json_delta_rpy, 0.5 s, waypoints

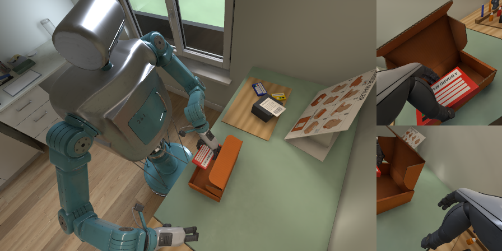R 423 -321 932, 1 22 -98, 95 30 8, 83, tips 15 -2 125, 21 96 126, 4 96 125. L 385 3 886, -17 -20 -96, -98 13 15, 70, tips 14 -5 124, 21 -90 125, 4 -90 126. Base. Camera 546 -277 1638, -34 43 -84, 89 43 -15

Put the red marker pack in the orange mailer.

{"right": {"position": {"x": 0.0, "y": 0.3, "z": 0.1}, "thumb": {"thumb_x": 0.1, "thumb_y": -0.3, "thumb_z": 0.0}, "index": {"index_x": -0.1, "index_y": -0.1, "index_z": 0.0}, "middle": {"middle_x": 0.0, "middle_y": 0.1, "middle_z": 0.0}}, "left": {"position": {"x": 33.1, "y": -38.3, "z": -13.9}, "rotation": {"roll": -0.6, "pitch": -8.7, "yaw": 4.9}, "grip": 0.57, "thumb": {"thumb_x": 0.1, "thumb_y": -13.0, "thumb_z": -0.5}, "index": {"index_x": -0.1, "index_y": 7.0, "index_z": 0.7}, "middle": {"middle_x": 0.0, "middle_y": 5.9, "middle_z": -0.3}}, "base": {"forward": -0.1, "left": 0.1, "turn_left": 0.0}}
